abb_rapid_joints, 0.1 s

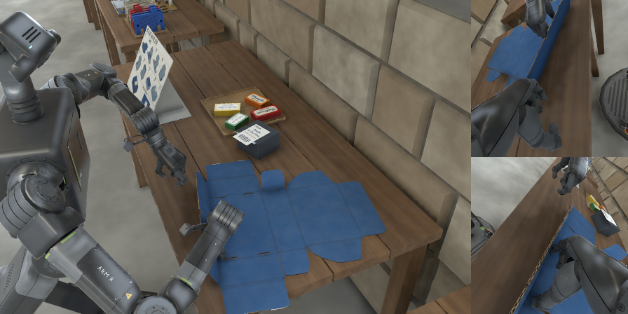R joints 42 35 -56 101 77 -68 -45, 389 -66 15, 1 1 -100, -4 100 1, 64, tips 15 -8 123, 15 99 125, 6 44 75, -10 40 66, -21 39 60. L joints 35 70 -62 140 45 -60 26, 281 192 52, -10 9 -99, -72 68 14, 30, tips 16 -16 107, 16 -78 108, 6 -44 74, -10 -40 66, -21 -39 60. Torso joints 295. Base. Camera 322 -920 973, 13 78 -61, 98 -20 -6
T_ROB_R: MoveAbsJ [41.7,35.2,-55.7,101.2,76.8,-68.3,-45.0], vmax, fine, tool0;
T_ROB_R: g_MoveTo 64.5;
T_ROB_R: Set_thumb [14.7,-8.2,122.6];
T_ROB_R: Set_index [14.8,98.8,125.2];
T_ROB_R: Set_middle [6.0,43.7,74.7];
T_ROB_R: Set_ring [-9.7,40.5,66.3];
T_ROB_R: Set_little [-21.1,38.9,60.0];
T_ROB_L: MoveAbsJ [34.8,69.5,-61.9,139.8,45.5,-60.0,26.5], vmax, fine, tool0;
T_ROB_L: g_MoveTo 29.9;
T_ROB_L: Set_thumb [16.3,-16.0,106.9];
T_ROB_L: Set_index [16.2,-78.2,107.7];
T_ROB_L: Set_middle [6.0,-43.6,74.1];
T_ROB_L: Set_ring [-9.9,-40.2,66.0];
T_ROB_L: Set_little [-21.4,-39.2,59.6];
Set_torso [294.7];
Set_base [0.0,0.0,0.0];

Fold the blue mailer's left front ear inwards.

T_ROB_R: MoveAbsJ [40.8,36.7,-55.8,101.3,78.6,-69.1,-48.5], vmax, fine, tool0;
T_ROB_R: g_MoveTo 60.6;
T_ROB_R: Set_thumb [17.7,-8.2,122.6];
T_ROB_R: Set_index [17.2,91.8,127.4];
T_ROB_R: Set_middle [6.0,43.7,74.6];
T_ROB_R: Set_ring [-9.8,40.5,66.2];
T_ROB_R: Set_little [-20.6,38.9,60.0];
T_ROB_L: MoveAbsJ [34.0,68.8,-62.0,141.2,43.2,-61.5,29.2], vmax, fine, tool0;
T_ROB_L: g_MoveTo 29.4;
T_ROB_L: Set_thumb [16.4,-16.1,106.9];
T_ROB_L: Set_index [15.8,-78.1,107.9];
T_ROB_L: Set_middle [6.0,-43.6,74.0];
T_ROB_L: Set_little [-21.1,-39.2,59.7];
